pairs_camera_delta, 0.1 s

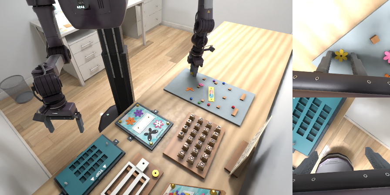R -319 127 646, 0 81 59, -100 -1 0, 110. L 290 -156 994, 5 69 72, 12 71 -69, 42. Base. Camera 646, -5 -69 -72

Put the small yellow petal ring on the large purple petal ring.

R: position x=+0 y=+0 z=+0 | L: position x=+0 y=+0 z=+0 rotation rx=+0.1 ry=+0.0 rz=+0.0 grip=+1 | base forward=+0 left=+0 turn_left=+0.0
